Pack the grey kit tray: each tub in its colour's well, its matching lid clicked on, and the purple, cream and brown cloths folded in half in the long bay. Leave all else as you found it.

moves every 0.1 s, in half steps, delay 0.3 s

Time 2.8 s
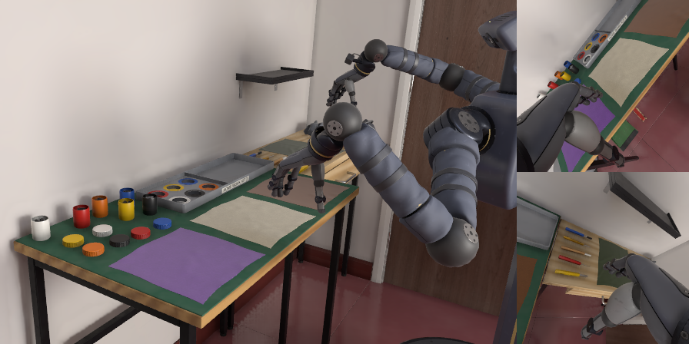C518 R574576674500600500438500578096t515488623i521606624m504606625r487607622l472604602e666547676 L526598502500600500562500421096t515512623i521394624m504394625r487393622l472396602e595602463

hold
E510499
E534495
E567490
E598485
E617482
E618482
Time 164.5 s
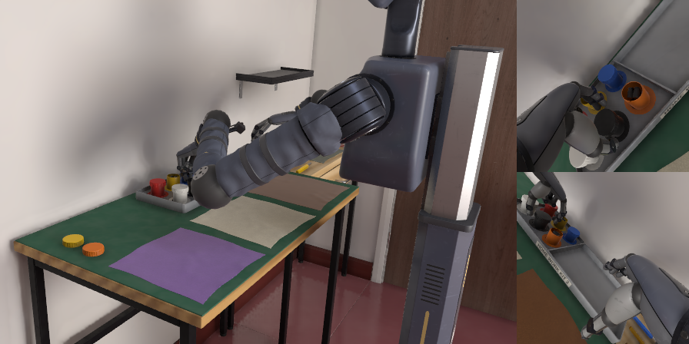C518 R514607646471596502405471508096t515488623i521606624m504606625r487607622l472604602e627549658 L457623596497600500568502427058t515490624i523417626m507416626r490460566l479461559e478592499

L489472483500496500500
L475482467500492500500
L465492452499490498500
L458498446499488498500
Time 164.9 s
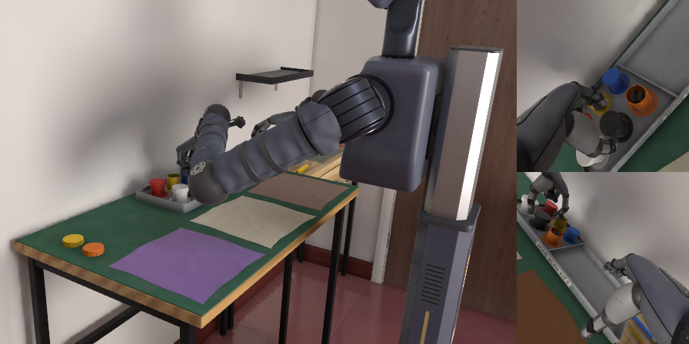C518 R514607646471596502405471508096t515488623i521606624m504606625r487607622l472604602e627549658 L457618595497600500568502427058t515490624i523417626m507416626r490460566l479461559e476590499

L456500442499486498500
L456500442501486497500
L456500442499488498500
L456500441499488498500e493490453
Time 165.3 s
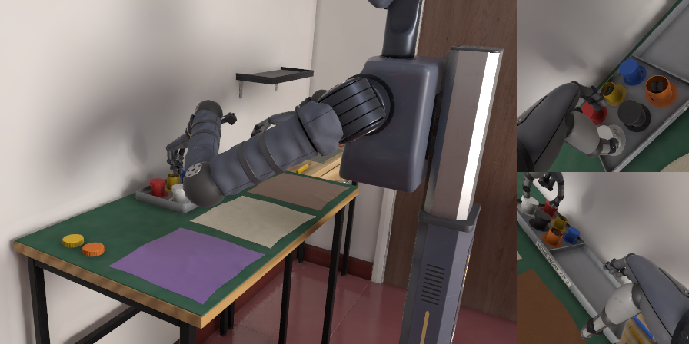C518 R513607646471596502405471507096t515488623i521606624m504606625r487607622l472604602e627549658 L450615586498600500573501432058t515490624i523417626m507416626r490460566l479461559e474589492

L456500441500486500500e495488452
L456502442500486500500
L457504444499488498500
L456506442499488498500
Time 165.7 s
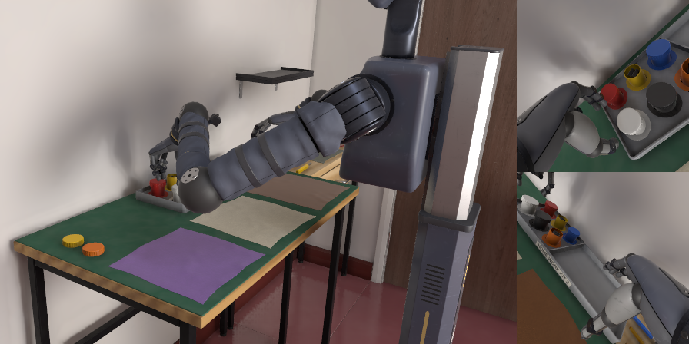C518 R514607646471596502405471508096t515488623i521606624m504606625r487607622l472604602e627549658 L441615573500600500580500439058t515490624i523417626m507416626r490460566l479461559e473588481

L456508442500486500500
L458508442500486500500
L456508442500486500500
L456510442500486500500
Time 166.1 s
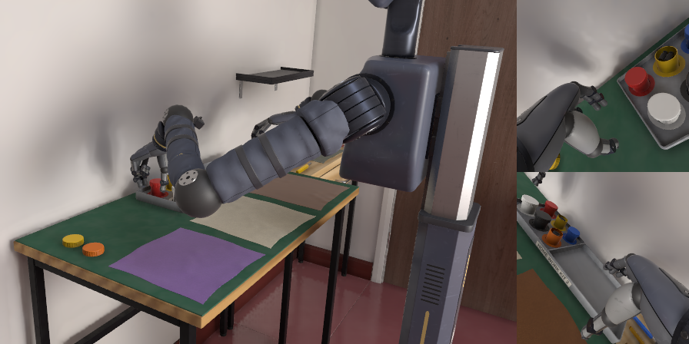C518 R514607646471596502405471507096t515488623i521606624m504606625r487607622l472604602e627549658 L431616561500600500585500448058t515490624i523417626m507416626r490460566l479461559e473587472

L457508444500488500500
L459508443501488502500
L458508442501486502500
L456508442500486500500e501486471
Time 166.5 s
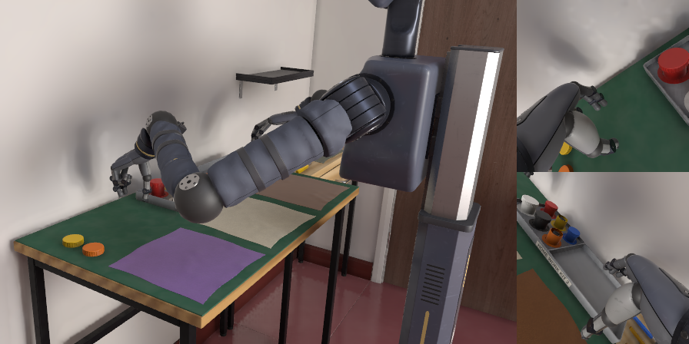C518 R514607646471596502405471507096t515488623i521606624m504606625r487607622l472604602e627549658 L422618548500600500590500457058t515490624i523417626m507416626r490460566l479461559e474586464

L456508442500486500500
L456508442500488500500
L458510442498488501500
L456508442498486501500
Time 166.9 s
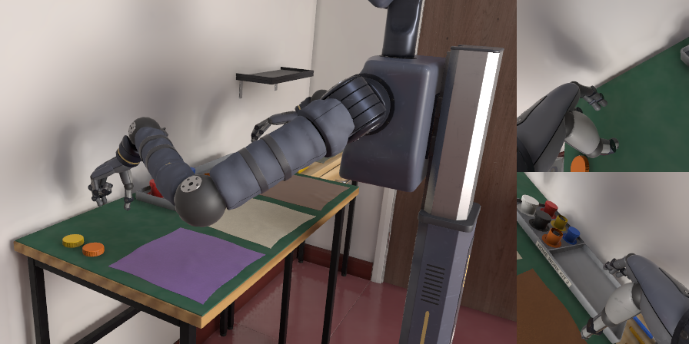C518 R514607646471596502405471507096t515488623i521606624m504606625r487607622l472604602e627549658 L412620536500600500594500466058t515490624i523417626m507416626r490460566l479461559e475584458

L457508444500486500500
L460510445500488500500
L470524459500492500500
L481536475501494502500
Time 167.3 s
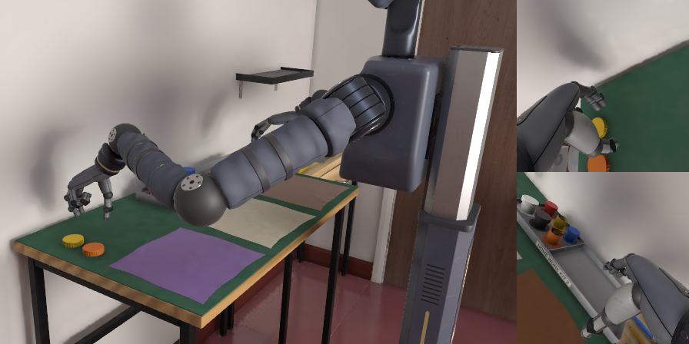C518 R514607646471596502405471507096t515488623i521606624m504606625r487607622l472604602e627549658 L403622523500600500597500475058t515490624i523417626m507416626r490460566l479461559e476582454

L494540490
L499536498
L500528500
L500522500
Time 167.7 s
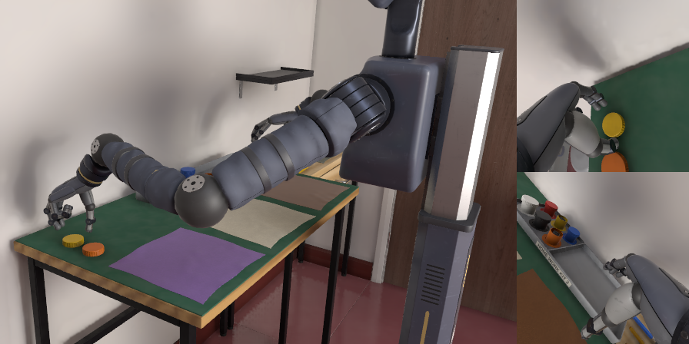C518 R514607646471596502405471507096t515488623i521606624m504606625r487607622l472604602e627549658 L396627514500600500598500482058t515490624i523417626m507416626r490460566l479461559e477583452

L500510500
hold
hold
Lt500495500i500505500m499505500
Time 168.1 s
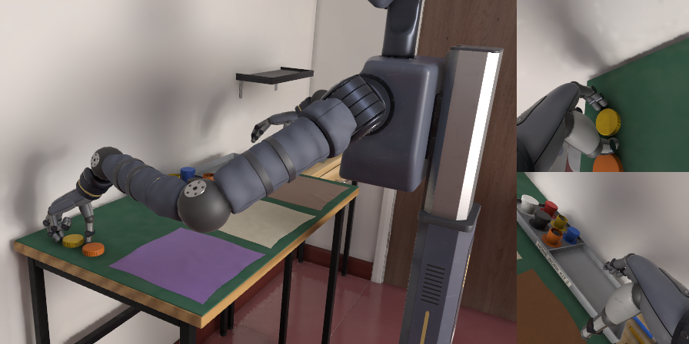C518 R514607646471596502405471508096t515488623i521606624m504606625r487607622l472604602e627549658 L396634514500600500598500482058t515490624i523417626m507416625r490460566l479461559e478585453

hold
Lt500495500i500505500m500505500
Lt500496500i500505500m500505500
Lt500496500i500505500m500505500
Lt500496500i500506500m500505500
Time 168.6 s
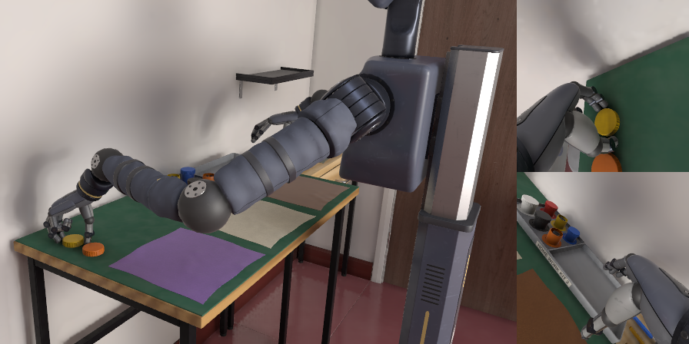C518 R514607646471596502405471508096t515488623i521606624m504606625r487607622l472604602e627549658 L396633514500600500598500483051t515486624i523421626m506420626r490460566l479461559e478585453

Lt500501500i500502500m500505500
Li500500499m500506500
Lt501492499i500505499m500503499
Lt502474495i499512498m500509497r500500498l500500498
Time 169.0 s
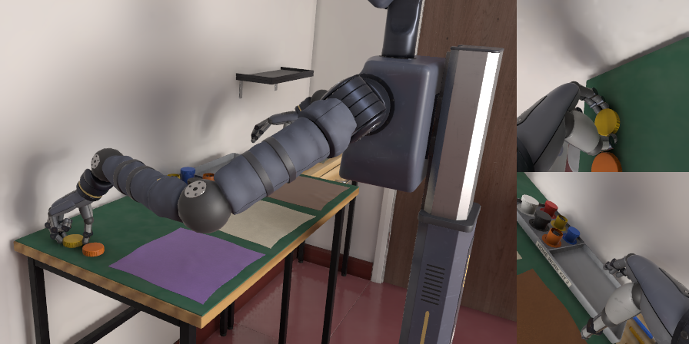C518 R514607646471596502405471508096t515488623i521606624m504606625r487607622l472604602e627549658 L396633514500600500598500483042t515483625i524427626m506425626r490460566l479461559e478585453

Lt503462488i498518496m500515494r500500497
Lt503460486i498520494m499518493r500500497l500500497
Lt504461486i498522494m499520493r500500497
Lm499520492r500500497l501499498
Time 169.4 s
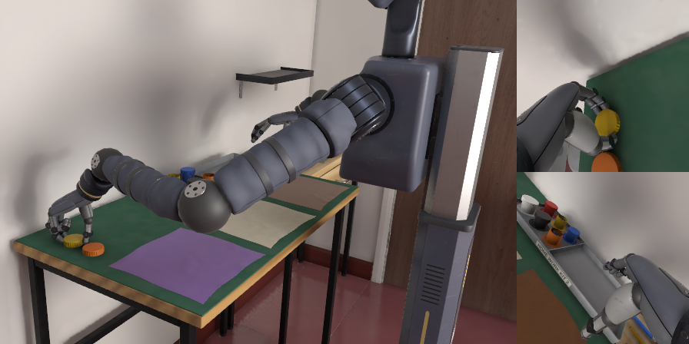C518 R514607646471596502405471507096t515488623i521606624m504606625r487607622l472604602e627549658 L396633514500600500598500483039t515482624i524428625m506427626r490460565l479461559e478585453

Lr500500497l501499498
Lt504461486r500500497l500499498
hold
L500496500r500499497l500500498
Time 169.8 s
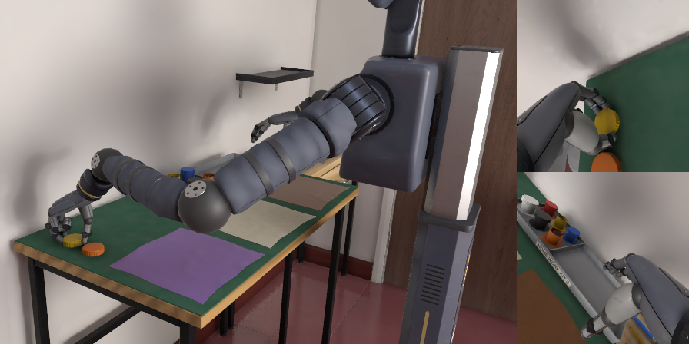C518 R514607646471596502405471507096t515488623i521606624m504606625r487607622l472604602e627549658 L396634514500600500598500483037t515480624i525429625m505428625r490460561l479460555e478585453

L500490500
L500480500
L500470500m500519493r499499499l500499499
L502464504
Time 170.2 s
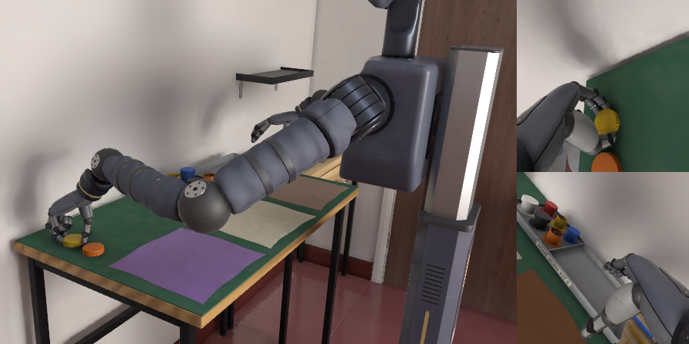C518 R514607646471596502405471507096t515488623i521606624m504606625r487607622l472604602e627549658 L396633514500600500598500483037t514480624i525429625m505428625r490460558l479459553e478585453

L507460512499502498500
L514464529499506498500t505461485i496521493r500498499
L522474547500510500500e491494515
L529486559500512500500e491498519
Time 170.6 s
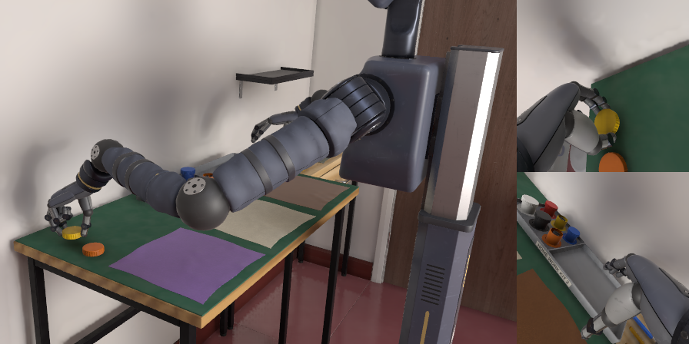C518 R514607646471596502405471508096t515488623i521606624m504606625r487607622l472604602e627549658 L396627514499600500598501483037t514480624i525429625m505428625r490458556l478459551e477583452

L531490563500512500500
L531492563500512500500
L528490562500512500500
L528490562500512500500
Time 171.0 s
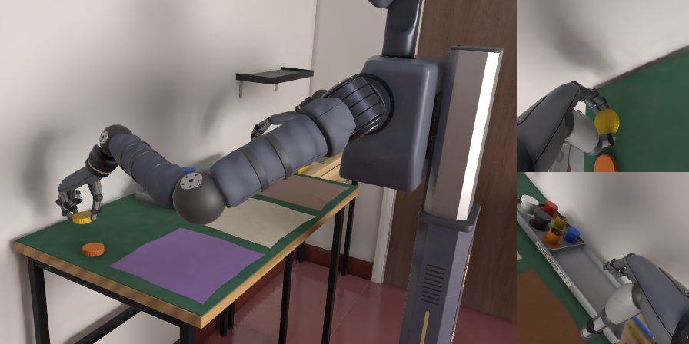C518 R514607646471596502405471507096t515488623i521606624m504606625r487607622l472604602e627549658 L400622523500600500597500476037t514480624i524429625m505428625r490457556l478458551e475582455

L530490561500510500500
L531492563500510500500
L531490563500512500500
L531490563502512499500
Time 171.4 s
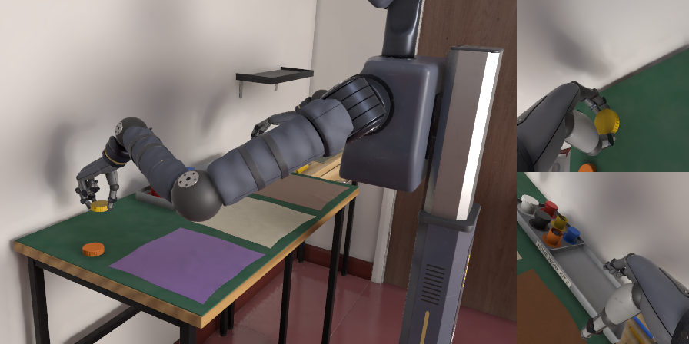C518 R514607646471596502405471507096t515488623i521606624m504606625r487607622l472604602e627549658 L407620537500600500595500468037t514480624i524429625m505428625r490457556l478458551e474583462

L530490561502512499500
L530492561500512500500
L530490561500512500500e493494540
L530490561500512500500
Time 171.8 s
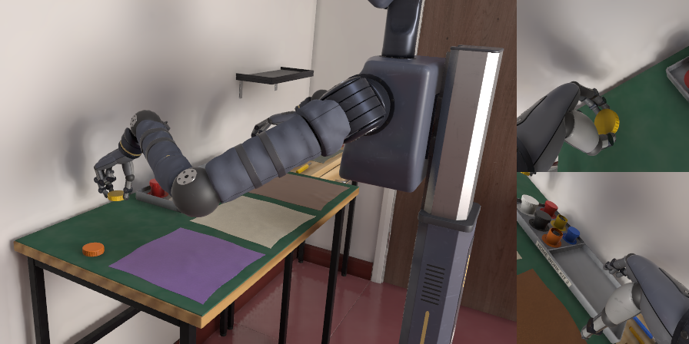C518 R514607646471596502405471508096t515488623i521606624m504606625r487607622l472604602e627549658 L414617552500600500591500459037t514480624i524429625m505428625r490457556l478458551e472585472

L530492561500512500500
L530496561500512500500
L529496564500512500500
L529496564500512500500
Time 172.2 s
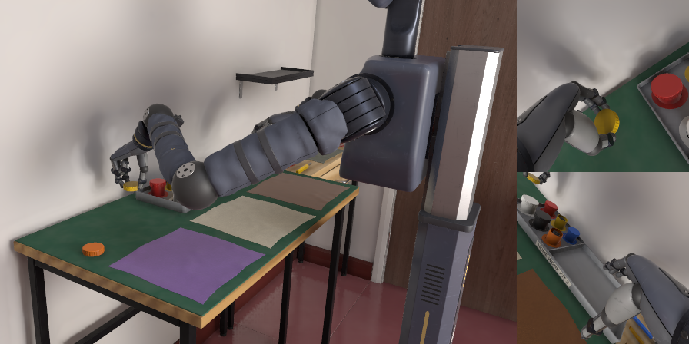C518 R514607646471596502405471507096t515488623i521606624m504606625r487607622l472604602e627549658 L420616564500600500588500452037t514480624i524429625m505428625r490457556l478458551e471584479

L530498561500512500500t506461486i496522493m501519493
L532500560500512500500
L530500561501512502500
L531500563503512501500
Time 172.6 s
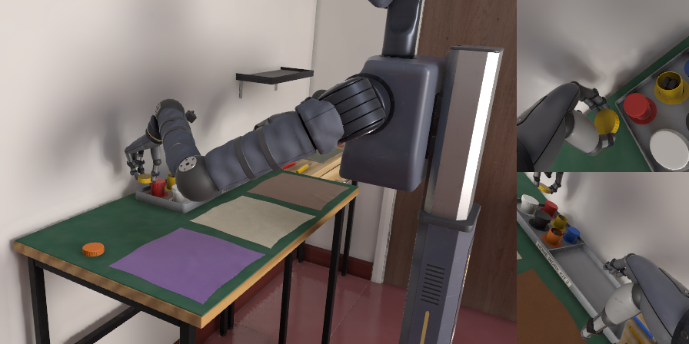C518 R514607646471596502405471508096t515488623i521606624m504606625r487607622l472604602e627549658 L426615578500600500583500444037t514480624i524429625m505428625r490457556l478458551e471584489

L531500563502510499500
L528500557500510500500e505488548
L524500553500510500500
L520504542500508500500
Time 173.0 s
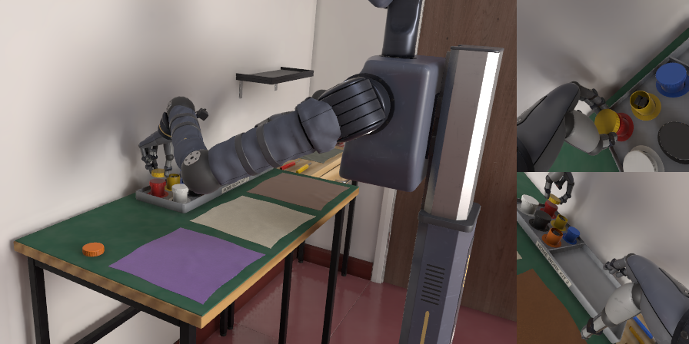C518 R514607646471596502405471508096t515488623i521606624m504606625r487607622l472604602e627549658 L433615591500600500577500436037t517481624i522429625m507428625r490457556l478458551e473584500

L515512531500506500500t502460486i499522493m499518494
L509516516
L502518506
L501514502
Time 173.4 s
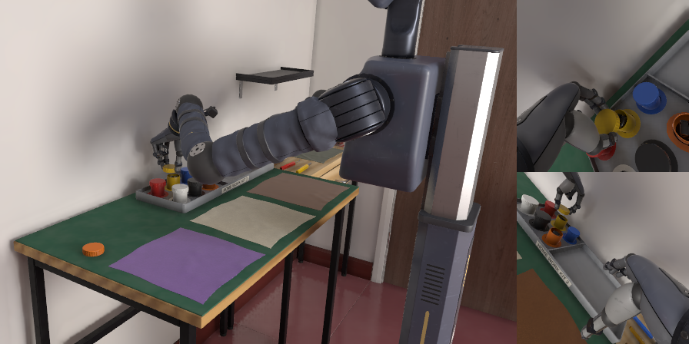C518 R514607646471596502405471508096t515488623i521606624m504606625r487607622l472604602e627549658 L438615603500600500573500431037t517481624i522429625m507428625r490457556l478458551e475582509

hold
hold
hold
L500502500501500502500
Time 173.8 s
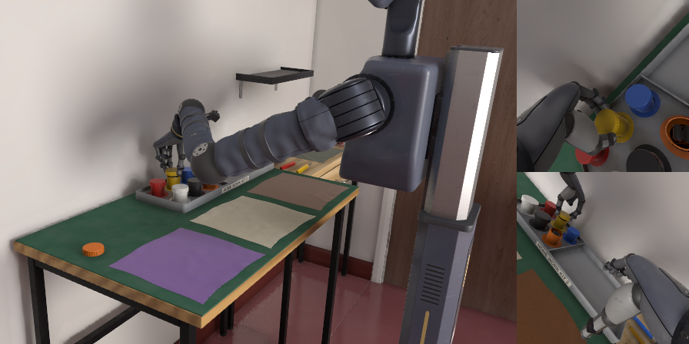C518 R513607646471596502405471507096t515488623i521606624m504606625r487607622l472604602e627549658 L439619605500600500572500430037t515480624i524429625m507428626r490457556l478458551e476583511

hold
L502502499499500503500
L502504499
L503508501499500503500
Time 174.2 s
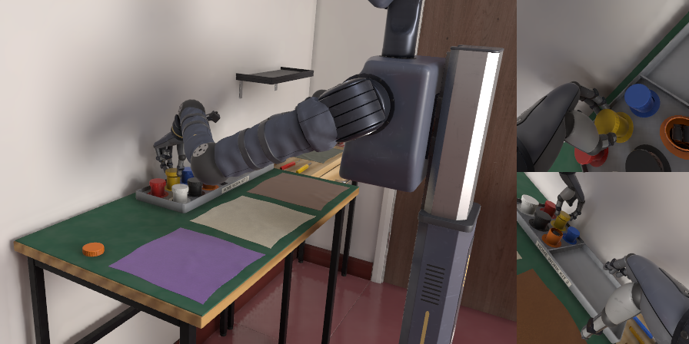C518 R514607646471596502405471508096t515488623i521606624m504606625r487607622l472604602e627549658 L439619605500600500572500430037t515480624i524429625m507428626r490457556l478458551e476584511

L501510502
L500510500
L499510498
L499508498
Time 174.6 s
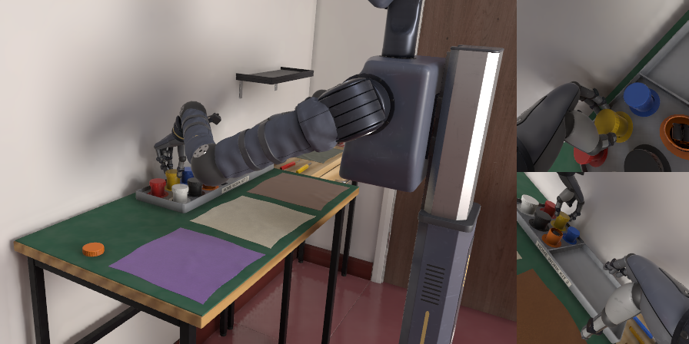C518 R514607646471596502405471508096t515488623i521606624m504606625r487607622l472604602e627549658 L440621606498600499572501430037t515480624i524429625m507428626r490457556l478458551e477584511

L500506500
L500506500
L500508500
L500512500
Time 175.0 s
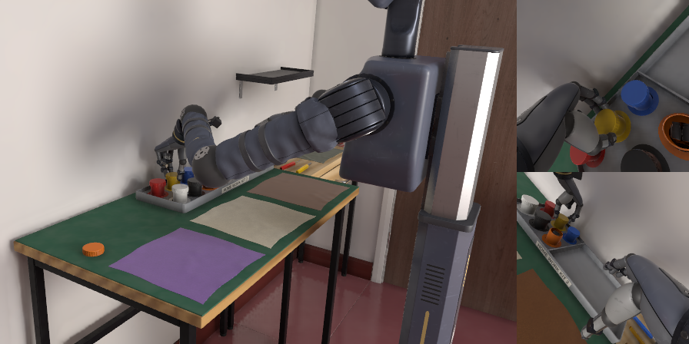C518 R514607646471596502405471508096t515488623i521606624m504606625r487607622l472604602e627549658 L440622605498600499572501430037t515480624i524429625m507428626r490457556l478458551e477585511

L499514498
L499516498
L499520498
L499522498
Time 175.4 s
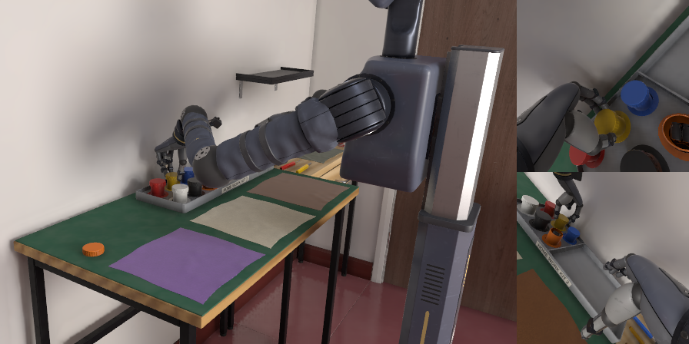C518 R514607646471596502405471507096t515488623i521606624m504606625r487607622l472604602e627549658 L440623606497600500572502430037t515481624i524429625m507428625r490457556l478458551e477585511

L499522498
hold
L499522498
Lt506460486
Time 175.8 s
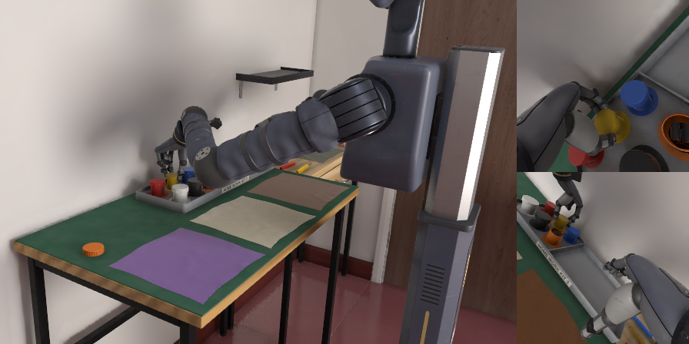C518 R514607646471596502405470507096t515488623i521606624m504606625r487607622l472604602e627549658 L440623606497600500572502430037t515481624i524430625m506428625r490457556l478458551e477585511

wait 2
L499520498
L499516498
L499510498
L499504498
L499498498
L499492498
L500488500
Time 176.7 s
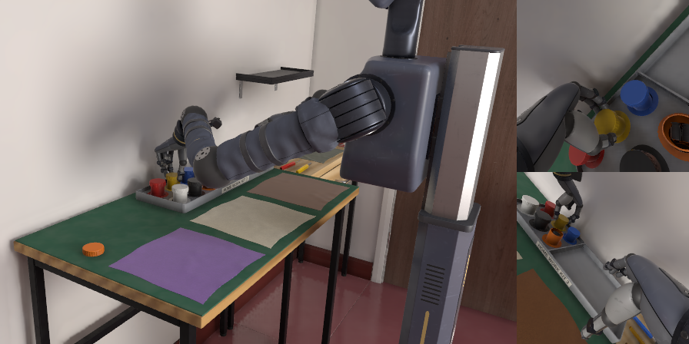C518 R514607646471596502405471507096t515488623i521606624m504606625r487607622l472604602e627549658 L440623606497600500572502430037t515481624i524430625m506428625r490457556l478458551e477585511

L500484500
L500486500
L500490500
hold
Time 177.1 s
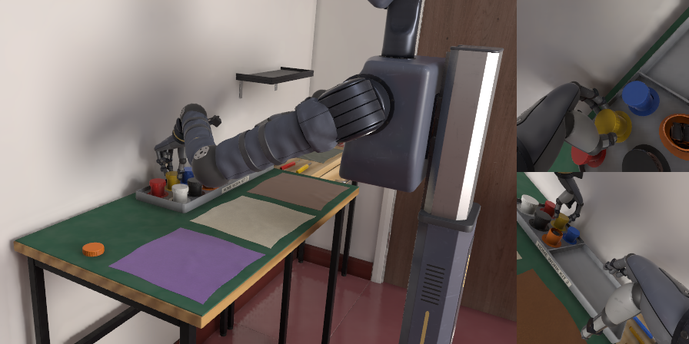C518 R514607646471596502405471508096t515488623i521606624m504606625r487607622l472604602e627549658 L440621605498600499572501430037t516481624i524429625m506428625r490457556l478458551e477585511

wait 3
L500502500
L500504500498502501500
L500508500
L500508500
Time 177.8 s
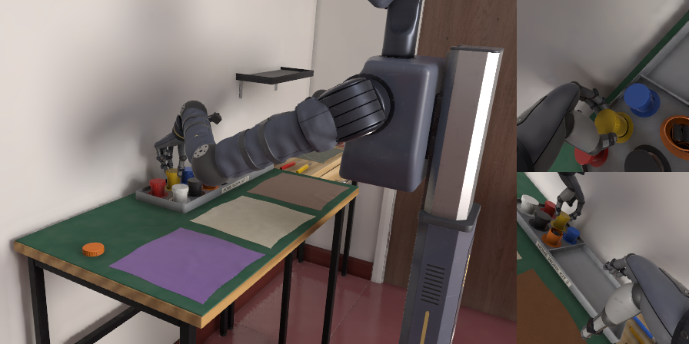C518 R514607646471596502405471508096t515488623i521606624m504606625r487607622l472604602e627549658 L440619606498600499572501430037t516481624i524429625m506428625r490457556l478458551e476584511

L499508498
L499508498
L500510500
L500508500
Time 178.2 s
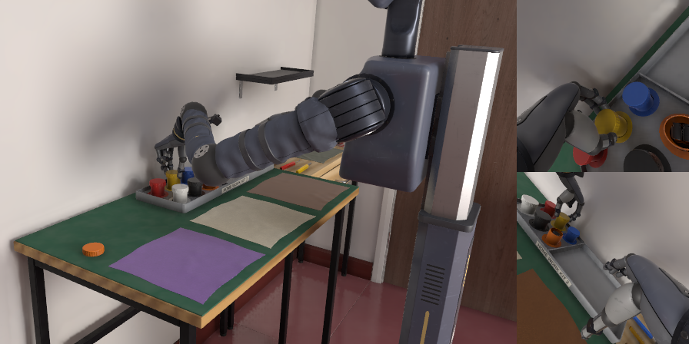C518 R514607646471596502405471508096t515488623i521606624m504606625r487607622l472604602e627549658 L440621606497600498571501430037t516481624i524429625m506428625r490457556l478458551e477584511

hold
hold
L500502500t503464489i497520494m500516495
Lt501483497i498509498m500507498
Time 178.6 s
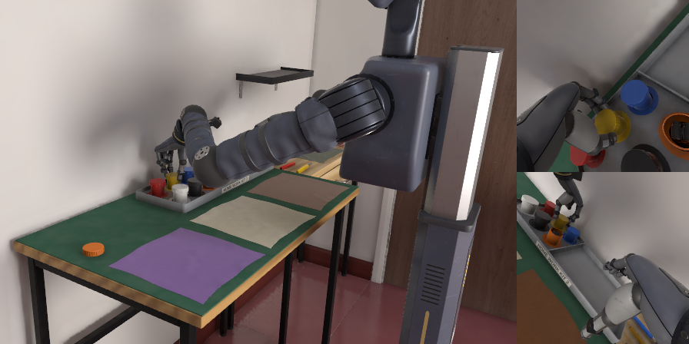C518 R514607646471596502405471508096t515488623i521606624m504606625r487607622l472604602e627549658 L440623606497600498571501430037t516481624i524429625m506428625r490457556l478458551e477585511

Lt500501500i500499500m499500500
Lt500501500i500498500m500498500
Lt500502500i500497500m500497500
Lt500503500i500497500m500496500
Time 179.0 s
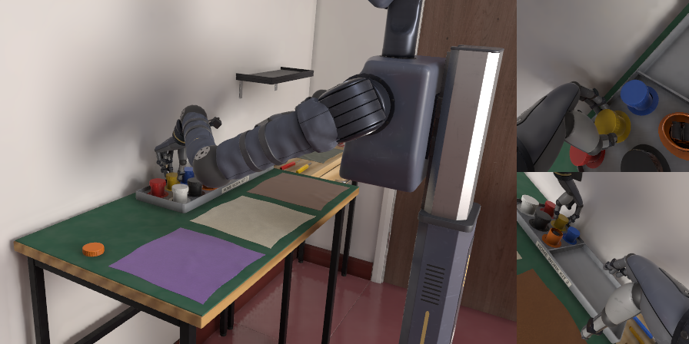C518 R514607646471596502405471507096t515488623i521606624m504606625r487607622l472604602e627549658 L440623606497600499571501430038t516482625i524429625m507428625r490457556l478458551e477585511

Lt500508499i500491500m500491500r500501502l500501502
Li500491500r500502506l500501503
Lt500504500r500501504l501503504
Lt499500500r500503504l501501505
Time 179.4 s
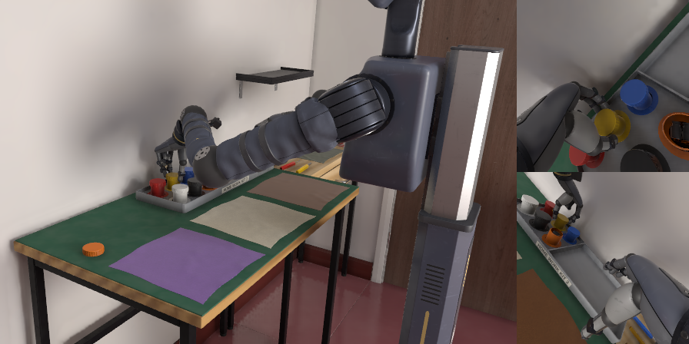C518 R514607646471596502405471508096t515488623i521606624m504606625r487607622l472604602e627549658 L440623606497600498571501430046t516486625i524425625m506423626r490457556l478458551e477585511

Lr500502504
Ll500500503
Lr500500502
Lr500500502l500500501
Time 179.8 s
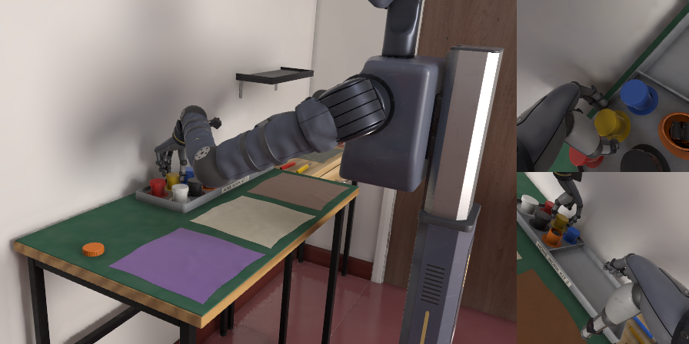C518 R514607646471596502405471508096t515488623i521606624m504606625r487607622l472604602e627549658 L440623606497600498571501430059t515491624i524417625m507417626r490461563l479461557e477585511

Lr500499501
Lr500499501
L501494497
L501486497
L500478500
L499470498
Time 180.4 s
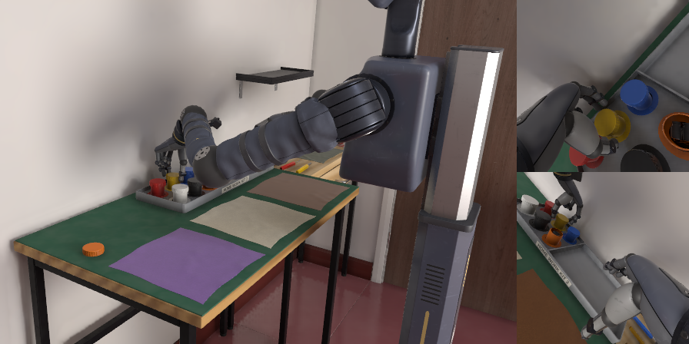C518 R514607646471596502405471508096t515488623i521606624m504606625r487607622l472604602e627549658 L440622605497600498571501430058t515490624i524417625m507417626r490460566l478461559e477585511

L496472486500498500500
L491478467500496500500e484492472
L485488450500494500500
L481496439501494497500
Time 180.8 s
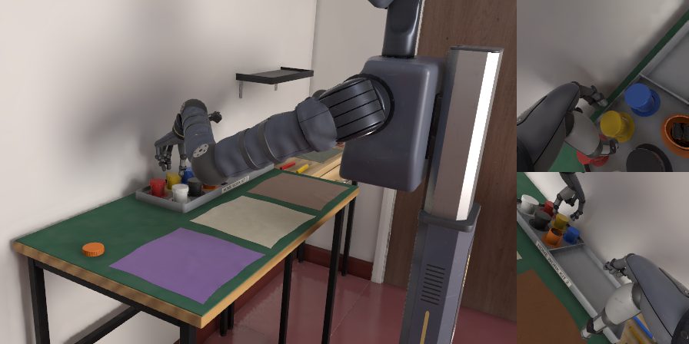C518 R514607646471596502405471508096t515488623i521606624m504606625r487607622l472604602e627549658 L439617605497600499571501430058t515490624i524417625m507417626r490460566l478461559e476584511

L481500434501494497500
L481500434501494497500
L481500434501494497500
L480500432501494497500
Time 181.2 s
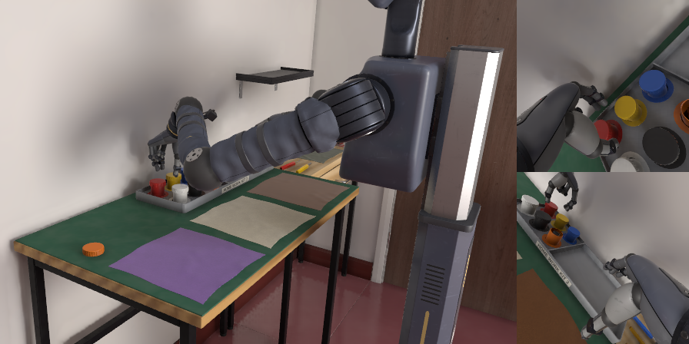C518 R514607646471596502405471507096t515488623i521606624m504606625r487607622l472604602e627549658 L436615594498600499574501433058t515490624i524417625m507417626r490460566l478461559e473584502

L480500432499492498500
L480502432499492498500
L481502434499494498500
L481504434499494498500e499494442
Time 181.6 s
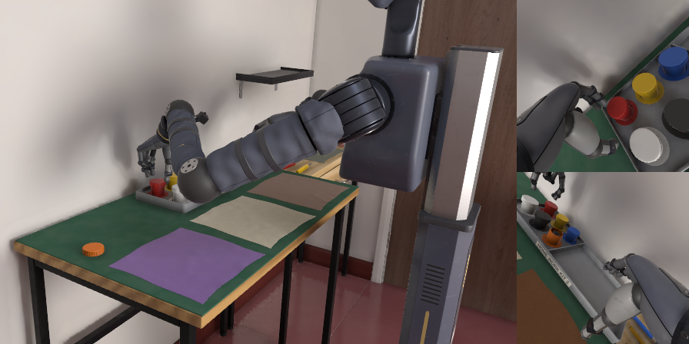C518 R514607646471596502405471507096t515488623i521606624m504606625r487607622l472604602e627549658 L432615579499600500577501437058t515490624i524417625m507417626r490460566l478461559e472586489

L481504434500494500500
L481508434500494500500
L481508434500494500500
L480508432500492500500
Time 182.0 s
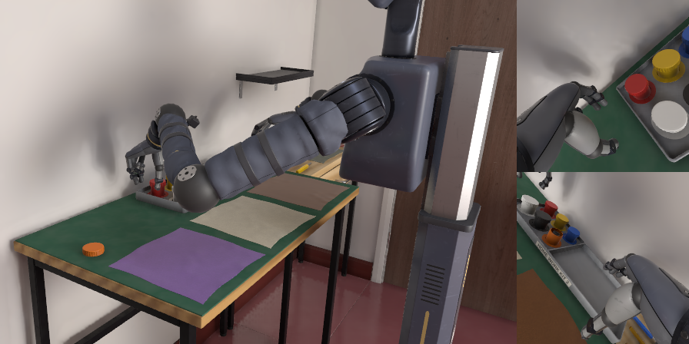C518 R514607646471596502405471508096t515488623i521606624m504606625r487607622l472604602e627549658 L428616565500600500581500441058t515490624i524417625m507417626r490460566l478461559e472586477

L480508432500492500500
L481508434500494500500
L481508434500494500500
L481508434499494498500
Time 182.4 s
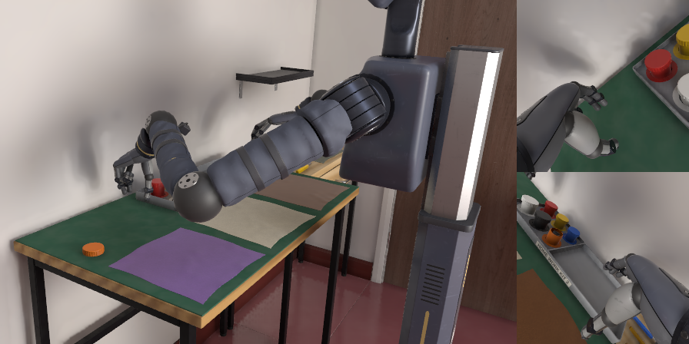C518 R514607646471596502405471508096t515488623i521606624m504606625r487607622l472604602e627549658 L424618550500600500584500445058t515490624i524417625m507417626r490460566l478461559e474585465

L481506434500494500500
L481508434500494500500
L481508434500494500500
L481508434500492500500
